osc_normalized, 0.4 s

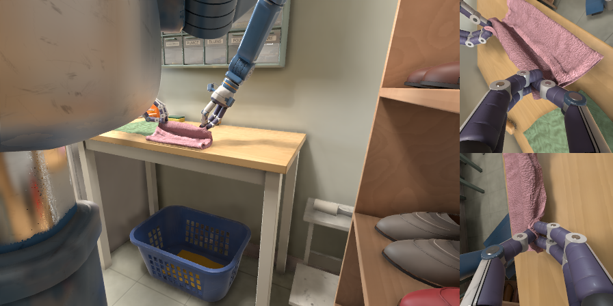R 500 -272 877, 12 52 -85, 71 -64 -29, 0, tips 0 -9 145, 12 5 146, -12 3 146. L 602 -111 877, -19 -67 -72, 8 72 -69, 0, tips 0 2 144, 12 1 145, -12 -9 147. Camera -317 -176 1019, 93 -22 -29, -22 -98 2

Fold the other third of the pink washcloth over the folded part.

[-0.113, 0.072, -0.009, 0.056, -0.384, 0.612, 1.00, 0.000, 0.000, 0.000, 0.000, 0.000, 0.000, 0.000, 0.000, 0.000, -0.080, 0.074, -0.022, -0.037, -0.311, -0.540, 1.00, 0.000, 0.000, 0.000, 0.000, 0.000, 0.000, 0.000, 0.000, 0.000]
